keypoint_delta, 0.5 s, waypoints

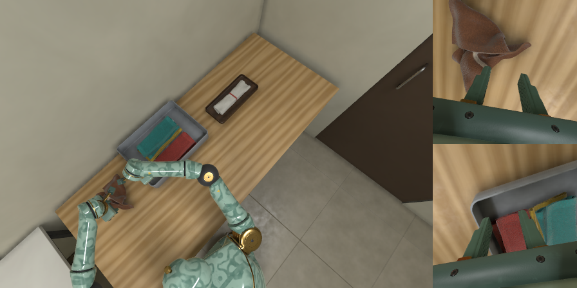R -370 1032 208, -14 98 11, -68 -18 71, 42. L -511 1029 56, -11 99 12, 73 16 -66, 42. Base. Camera 1180, -2 94 33, 100 2 0

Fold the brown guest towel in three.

R510516445437494513481478535 L459480417545493500544505514 B500500500
